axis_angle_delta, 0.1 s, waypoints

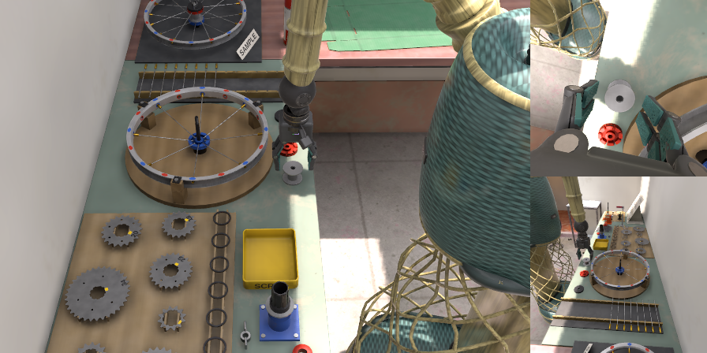R 493 -140 68, 0 -1 -100, 98 18 0, 73. Base. Camera 375 949 1130, 12 -69 -72, -98 -18 0

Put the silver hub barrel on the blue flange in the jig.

position: 0.0 0.0 -0.3; rotation: 0.07 -0.38 -0.92 0.1
base: 0.0 0.0 0.0
